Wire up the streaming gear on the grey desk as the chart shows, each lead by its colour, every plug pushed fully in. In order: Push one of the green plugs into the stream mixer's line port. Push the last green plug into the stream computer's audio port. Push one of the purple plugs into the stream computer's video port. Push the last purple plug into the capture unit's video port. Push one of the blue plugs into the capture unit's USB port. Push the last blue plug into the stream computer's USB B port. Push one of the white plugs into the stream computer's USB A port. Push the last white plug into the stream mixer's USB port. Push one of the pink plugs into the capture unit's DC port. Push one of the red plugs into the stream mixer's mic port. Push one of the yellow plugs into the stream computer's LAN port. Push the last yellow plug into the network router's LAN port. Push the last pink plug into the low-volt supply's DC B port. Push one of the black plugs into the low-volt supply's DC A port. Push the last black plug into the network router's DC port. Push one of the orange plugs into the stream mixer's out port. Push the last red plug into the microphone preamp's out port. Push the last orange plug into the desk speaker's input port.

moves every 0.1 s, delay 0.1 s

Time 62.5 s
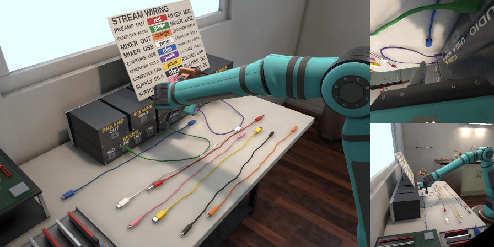C533 R505652502536564568412500547032

R501499500
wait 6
R503509503500496500508
R504521506500493500500
R505530508500492500500
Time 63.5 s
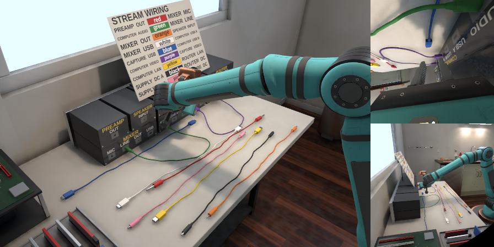C533 R505654503535564568411500545032

R504532506500493500500
R502526504
R502519502
R501511500500499501500
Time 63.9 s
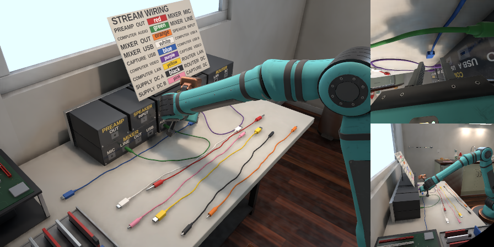C533 R506664505530564571408501538040

R501506499
R501502499
hold
hold
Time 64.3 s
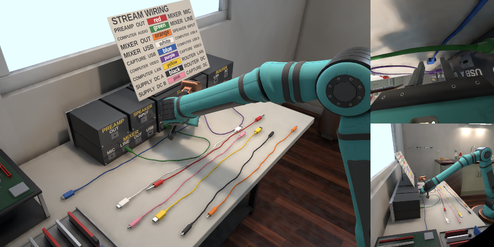C533 R506667505529565571407500538040

R500499500500500500460
hold
hold
hold
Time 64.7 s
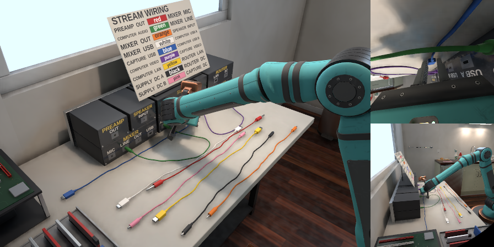C533 R506667505529565571407500538017

hold
hold
R502487500500498500500
R504476501500495500500
R513467504498491501500
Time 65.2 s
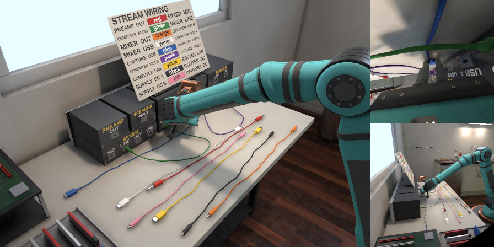C533 R506664505528565571407500536017

R523466507495487502500
R534471511491484503500
R542476514489481504500
R546481516488480503500
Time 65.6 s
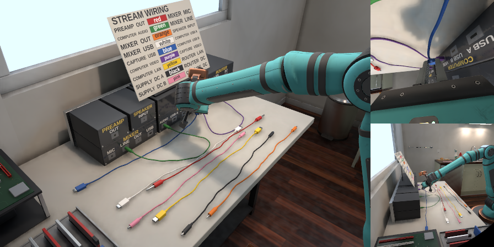C533 R516654509514571569402501520017

R547483517489480503500
R545484518490480502500
R543486520492480501500
R540489523494480500500
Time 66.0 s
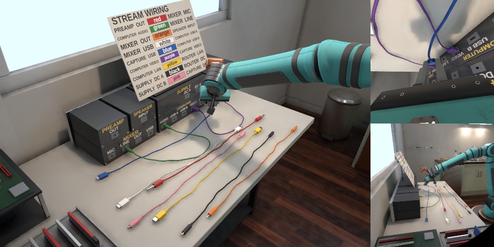C533 R531650515497580560400499496017

R537493526496479500500
R534496530500479500500
R531499533503479501500
R526502534505480502500
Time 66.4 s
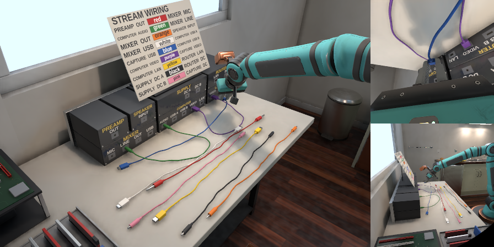C533 R543648525483581556404499472017

R521505534506481503500
R517506533507483503500
R514507531508485504500
R512506529508487504500
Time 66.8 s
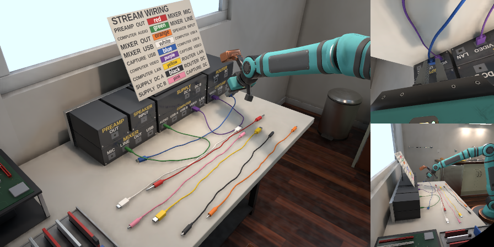C533 R549651537468576556412498452017

R511506526508488504500
R510506526507488504500
R510506526507488505500
R507509526506487505500
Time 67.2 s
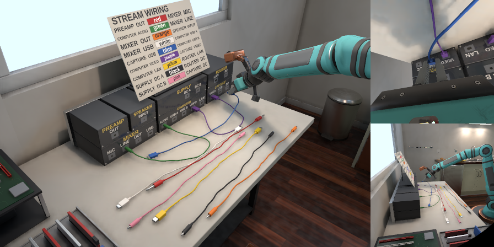C533 R552654546456570556420498440017

R503512526506487505500
R495516523504487503500
R489518520503489502500
R487514515501492501500
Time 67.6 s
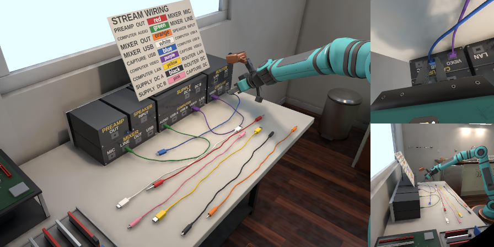C533 R552659554446565553430498429017

R489508510
R492503506
hold
R497499501
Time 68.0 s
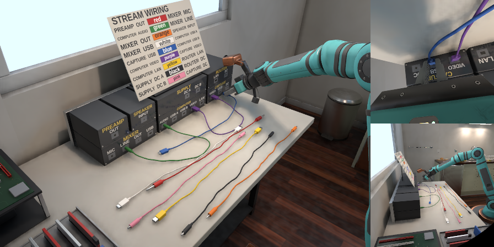C533 R548662558443565551432498427017

hold
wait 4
R500498498
R499498498
hold
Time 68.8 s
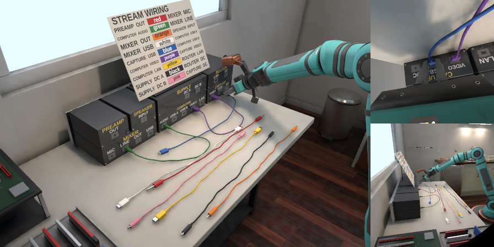C533 R548662558443565551432498427017

hold
hold
R499498499501499499500
R499498500502499499500
R498498501502499499500
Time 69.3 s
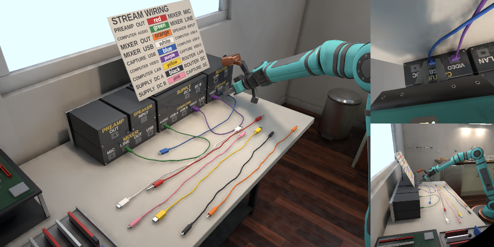C533 R548662558443565551433499426017

R497498502
R496498502
R495498503
R495498504
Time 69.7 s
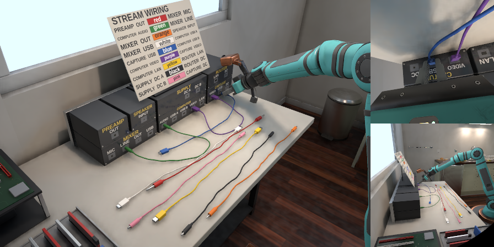C533 R547662559443565551433500426017

R494498505
R493498505
R492498506
R493498505
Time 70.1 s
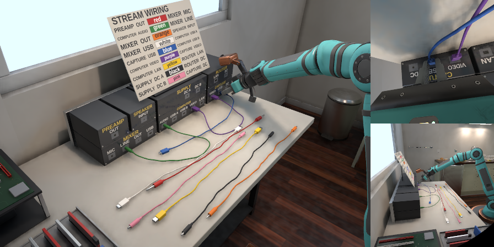C533 R546662560444565551433500426017

hold
R499498500
R501498498
hold
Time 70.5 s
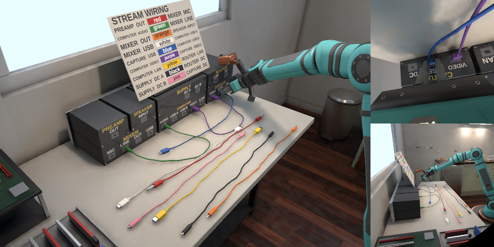C533 R545662560444565551433500426017

R501498498
hold
hold
R500498498500499500512
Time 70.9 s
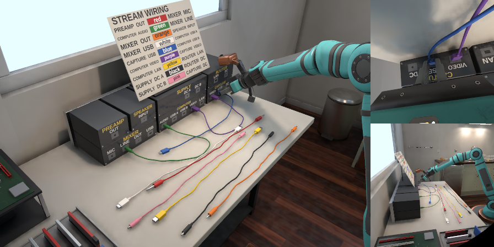C533 R545662560444565551433500426017

hold
hold
hold
R502492497
R505482493
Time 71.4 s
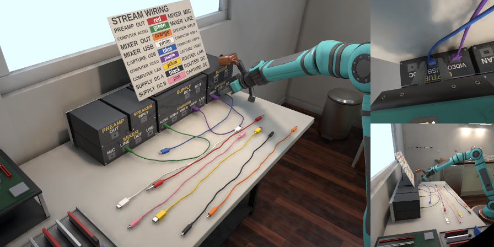C533 R545662560443565551433500425029

R504474484501498500500
R497472473501493500500
R485479460500487500503
R472486450500482500500
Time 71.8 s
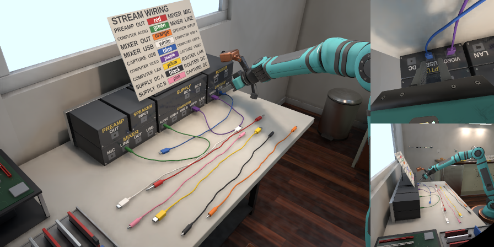C533 R545654554441564549437501423029

R464493442500478500500
R460495438500476500500
R458497436499475500500
R458497435499475500500
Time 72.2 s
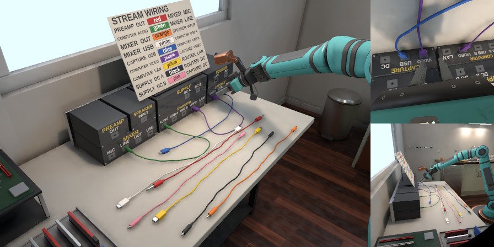C533 R534652535431565533457501409032

R458497435499475501500
R459497435499475501500
R459497435499474501500
R459496435500474500500
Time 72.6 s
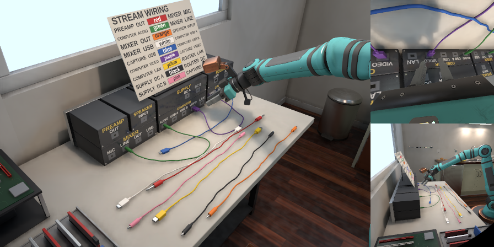C533 R520651514425565512485501401032

R458497435500474500500
R458497435499475500500
R459497436499475500500
R460497436499475500500
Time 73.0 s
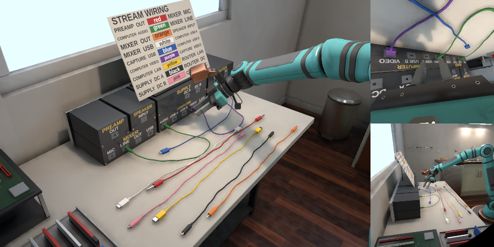C533 R506651493424565490514501401032

R460497436499475500500
R460498436499475501500
R463499443499478501500
R467502453499483500500
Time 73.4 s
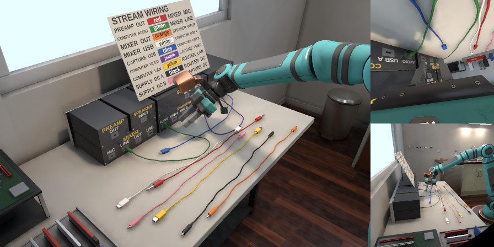C533 R493650471430565469541501409032

R474504466499488500500
R481505478
R488504487
R494503493
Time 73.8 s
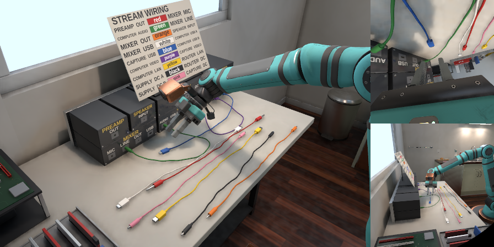C533 R484652461435565460553500415032

R497501496
hold
hold
R500499499
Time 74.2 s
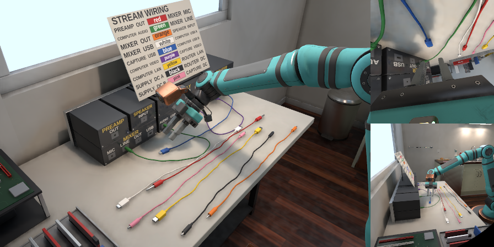C533 R483652459435564459553500415032

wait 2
R497510497500498500500
R494521495500496500500
R492531495500496500500
R493532496500497500500
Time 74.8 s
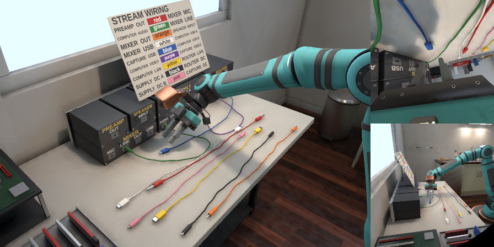C533 R481658458436564457556500417032

R497526497
R499519498500499500500
R500511499
R500506499
